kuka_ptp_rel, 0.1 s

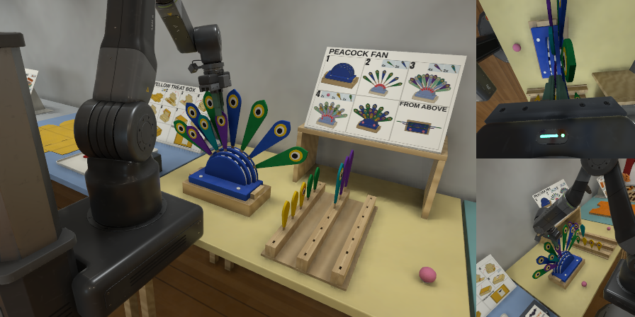R joints -21 30 96 -11 58 -62, 498 63 290, 0 -18 -98, 100 0 0, 3. Torso joints 536. Base. Camera -319 -504 557, 79 47 -40, 53 -85 3

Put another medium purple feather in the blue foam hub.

GRIP(14.6)
